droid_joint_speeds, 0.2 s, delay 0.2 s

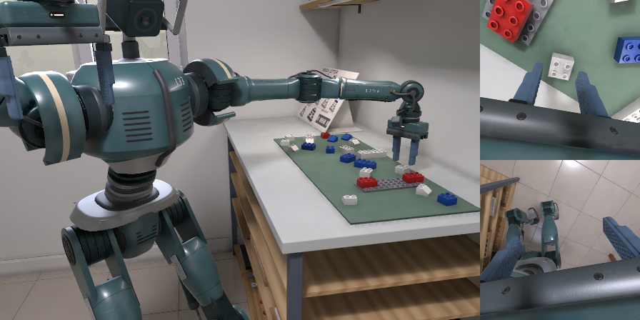R joints -7 130 42 110 -41 100 -138, 315 -273 1194, 0 0 -100, 0 -100 0, 110. L joints 81 72 -82 44 -91 88 -133, 418 675 892, 0 -1 -100, -97 25 -1, 45. Torso joints 354. Base. Camera 827 -465 1266, -67 68 -31, 72 69 -4

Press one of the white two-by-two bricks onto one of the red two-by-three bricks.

[0.01, -0.01, 0.00, 0.01, 0.00, 0.00, 0.00, 0.00, -0.18, -0.04, -0.01, -0.07, 0.09, -0.17, -0.04, 0.59, 0.000, 0.000, 0.000, 0.00]
